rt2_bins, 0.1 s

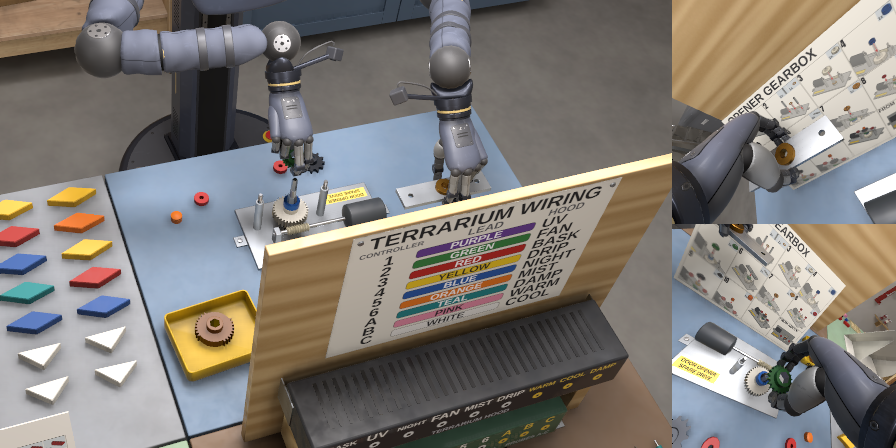R 567 -97 164, 2 0 -100, 99 -13 2, 39, tips 16 18 124, 24 72 126, 6 72 125, -10 41 58, -22 41 53. L 768 102 223, 2 0 -100, -100 7 -2, 39, tips 15 -19 124, 24 -72 126, 7 -73 125, -10 -43 56, -22 -42 51. Camera 1674 -745 1571, -52 36 -78, 43 89 13

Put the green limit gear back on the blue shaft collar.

0 133 126 124 128 128 128 190 128 128 128 128 128 128 128 128 128 128 128 128 128 128 128 128 128 128 128 128 128 191 128 128 128 128 128 128 128 128 128 128 128 128 128 128 128
